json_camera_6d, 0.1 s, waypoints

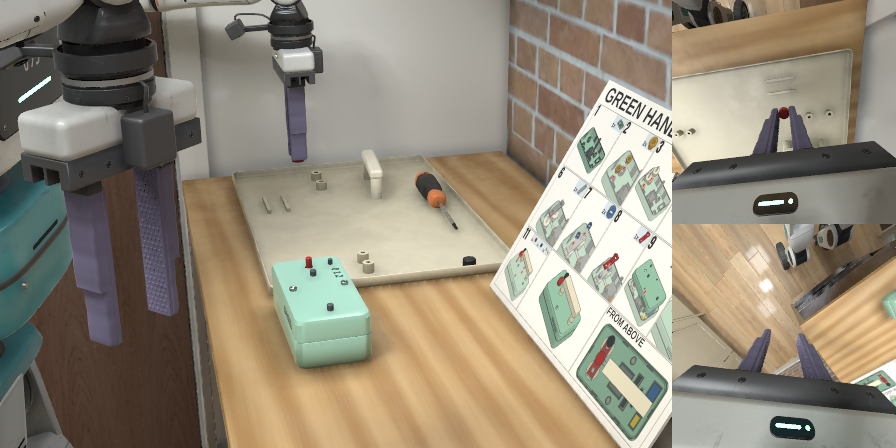R -151 66 788, 3 93 35, 57 -31 76, 49. L -61 -117 1654, 4 93 36, -19 -35 92, 19. Base. Camera 574, -3 -93 -36
{"right": {"position": [-0.151, 0.066, 0.788], "rotation": [-0.819, -0.177, 0.546, 0.573, -0.308, 0.760], "gripper": 0.049}, "left": {"position": [-0.061, -0.117, 1.654], "rotation": [-0.981, 0.107, -0.164, -0.191, -0.347, 0.918], "gripper": 0.019}, "base": [0.000, 0.000, 0.000]}

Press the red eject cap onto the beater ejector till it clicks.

{"right": {"position": [-0.152, 0.066, 0.787], "rotation": [-0.819, -0.176, 0.547, 0.573, -0.316, 0.756], "gripper": 0.049}, "left": {"position": [-0.057, -0.119, 1.587], "rotation": [-0.981, 0.101, -0.164, -0.190, -0.350, 0.917], "gripper": 0.000}, "base": [0.000, 0.000, 0.000]}
